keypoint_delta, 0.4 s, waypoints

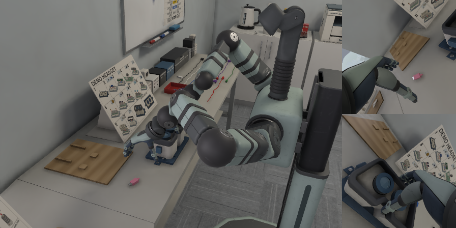R 2 661 1113, 2 100 0, -94 2 35, 79, tips 13 -9 104, 18 82 105, 4 82 105, -10 82 102. L -81 623 875, 0 100 0, 93 0 -36, 81, tips 13 11 103, 17 -89 104, 3 -90 105, -11 -90 102. Base. Camera 752, 1 47 88, 100 -3 0

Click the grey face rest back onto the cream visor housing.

R499497500506500498497500501t500499500i500506499m500507500r500507500 L499501500t500500500i500500500m500499500r500500500 B500500500
